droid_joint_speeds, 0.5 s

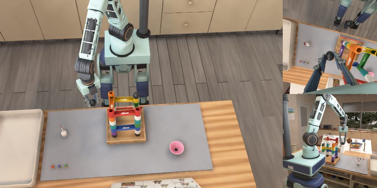R joints 38 14 18 109 -6 57 -46, 431 -161 279, 0 -1 -100, -50 87 -1, 31. Torso joints 404. Base. Camera 1231 16 1541, -55 5 -83, 7 100 1

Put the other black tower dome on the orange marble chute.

[-0.13, -0.43, 0.11, 0.27, 0.16, 0.13, 0.16, 1.00, 0.000, 0.000, 0.000, 0.000]
